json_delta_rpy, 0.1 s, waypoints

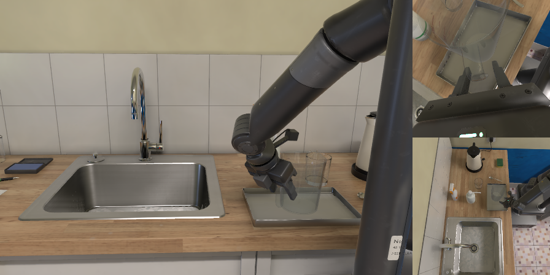R 346 148 76, 40 -48 -78, -77 -64 0, 50. Camera -421 383 434, 96 -5 -27, -5 -100 1

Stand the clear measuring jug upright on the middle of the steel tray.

{"arm": {"position": {"x": -0.2, "y": 0.0, "z": 0.9}, "rotation": {"roll": -0.2, "pitch": -0.1, "yaw": 0.0}}}
